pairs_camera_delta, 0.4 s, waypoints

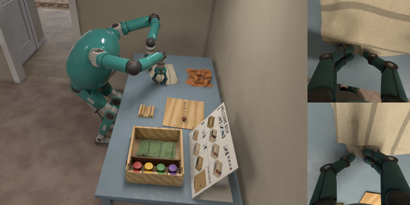R 45 -148 1881, -2 77 63, 98 -10 15, 19, tips 0 -17 143, 12 19 145, -12 19 145. L -36 -277 2034, -5 76 65, 19 64 -74, 21, tips 0 19 144, 12 -19 145, -12 -20 146. Base. Camera 1090, 4 -77 -63

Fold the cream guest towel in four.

R: position x=+0 y=+3 z=+1 rotation rx=-0.1 ry=-0.3 rz=+0.1 grip=+12 thumb thumb_x=+0 thumb_y=-6 thumb_z=+2 index index_x=+0 index_y=+4 index_z=+2 middle middle_x=+0 middle_y=+4 middle_z=+1 | L: position x=+0 y=+2 z=+1 rotation rx=-0.1 ry=-0.3 rz=+0.0 grip=+12 thumb thumb_x=+0 thumb_y=+8 thumb_z=+2 index index_x=+0 index_y=-6 index_z=+2 middle middle_x=+0 middle_y=-3 middle_z=+0 | base forward=+0 left=+0 turn_left=+0.0
